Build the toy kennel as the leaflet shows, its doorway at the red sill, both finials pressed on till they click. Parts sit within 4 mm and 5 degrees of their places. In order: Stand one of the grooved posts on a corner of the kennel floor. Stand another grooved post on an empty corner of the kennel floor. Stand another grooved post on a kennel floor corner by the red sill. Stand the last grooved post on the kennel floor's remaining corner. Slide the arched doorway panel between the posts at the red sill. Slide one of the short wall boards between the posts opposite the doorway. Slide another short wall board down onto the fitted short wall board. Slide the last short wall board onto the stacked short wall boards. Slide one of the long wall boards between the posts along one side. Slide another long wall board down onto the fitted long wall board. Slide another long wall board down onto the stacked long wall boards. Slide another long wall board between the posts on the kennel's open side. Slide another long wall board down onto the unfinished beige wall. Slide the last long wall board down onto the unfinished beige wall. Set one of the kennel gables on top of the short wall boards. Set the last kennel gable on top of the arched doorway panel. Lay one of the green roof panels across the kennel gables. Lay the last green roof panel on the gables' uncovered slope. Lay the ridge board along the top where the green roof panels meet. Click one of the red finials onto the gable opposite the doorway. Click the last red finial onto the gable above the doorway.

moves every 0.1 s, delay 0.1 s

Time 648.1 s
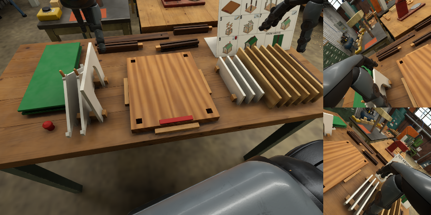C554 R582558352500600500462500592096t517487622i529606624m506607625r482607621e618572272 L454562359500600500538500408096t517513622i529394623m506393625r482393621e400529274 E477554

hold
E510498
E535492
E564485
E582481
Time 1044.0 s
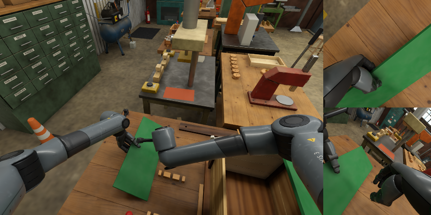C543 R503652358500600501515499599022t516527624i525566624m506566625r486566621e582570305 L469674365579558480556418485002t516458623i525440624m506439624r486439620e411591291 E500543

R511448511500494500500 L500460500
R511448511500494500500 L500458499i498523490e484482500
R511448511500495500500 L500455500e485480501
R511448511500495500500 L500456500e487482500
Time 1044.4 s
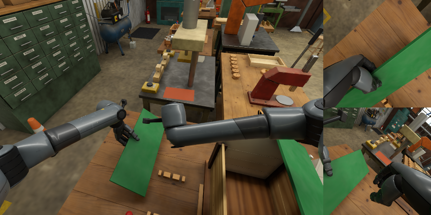C543 R508630363500600501506499600022t516527624i525566624m506566625r486566621e590557303 L469657366579558480556419485002t516459623i525440624m506439624r486439620e404584291 E500543

R511448511500494500500 L500464499e490486500
R511448511500494499500 L500473499
R511448512500494499500e509470492 L500485500
R512448512500494500500
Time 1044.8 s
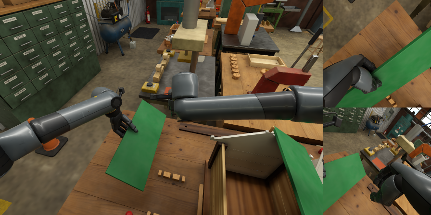C543 R513607368501600501498499600022t516527624i525566624m506566625r486566621e595544300 L469642366579558480556419485002t516459623i525440624m506439624r486439620e401579291 E500543

R517450510500494500500
R524454508499494500500
R536465503499494500500 L500499499
R546477498500494500500
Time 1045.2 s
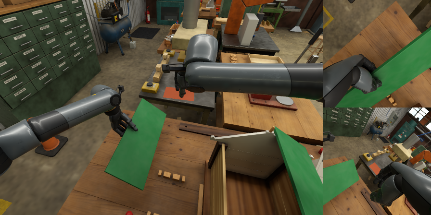C543 R521586372500600500488500599022t516527624i525566624m506566625r486566621e602536293 L469642366579558480556418485002t516459623i525440624m506439624r486439620e401579291 E500543

R552490494500494500500e530492466
R555497492500494500500e529494463
R555500491500494500500e526496462 L501499500
R554500492500494500500e522496462 L500499500
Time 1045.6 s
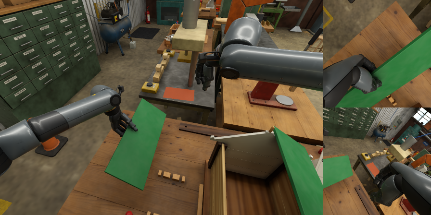C543 R544583370500600501480500598022t516527624i525566624m506566625r486566621e614534277 L468643366579558480556418485002t516459623i525440624m506439624r486439620e401579291 E500543

R552500491500494500500e518495463 L499499500
R552500487500495500500
R550500481500494500500 Lt509462477r500505498
R547500473500494500500
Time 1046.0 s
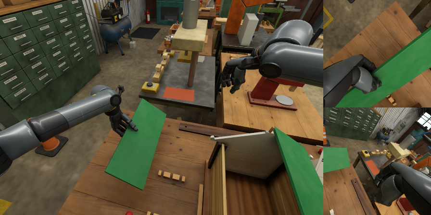C543 R567583365500600501471499596022t516527624i525566624m506566625r486566621e621532260 L468643366579558480556418485002t516459623i525440624m506439624r486439620e401579291 E500543

R542499466500494500500
R537499460499494499500
R533500458499494499500 Lt508462476r500503499
R530500460499495500500
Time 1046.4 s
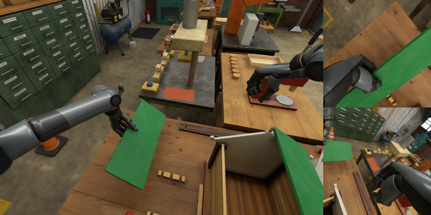C543 R584583350500600501463499593022t516527624i525566624m506566625r486566621e623528240 L468643366579558480556418485002t517459623i525440624m506440623r486440620e401579291 E500543

R524500467499496500500
R517500477499497500500
R510500488499498500500
hold
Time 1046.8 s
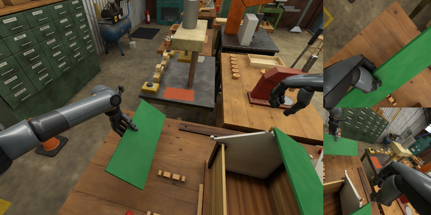C543 R594583338500600501458499591022t516527624i525566624m506566625r486566621e621526228 L468643366579558480556418485002t517459623i525440624m506440623r486440620e401579292 E500543

hold
hold
hold
hold
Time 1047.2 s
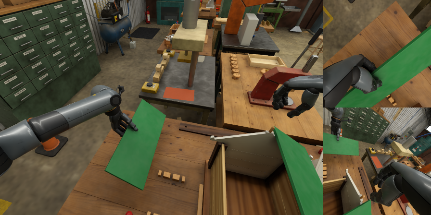C543 R594583337500600500457500590022t516527624i525566624m506566625r486566621e621526228 L469643366579558480556418485002t517459623i525440624m506440623r486440620e401579291 E500543

R500500498 L500498498
R500500498 L500498497
L500498498
L501498499
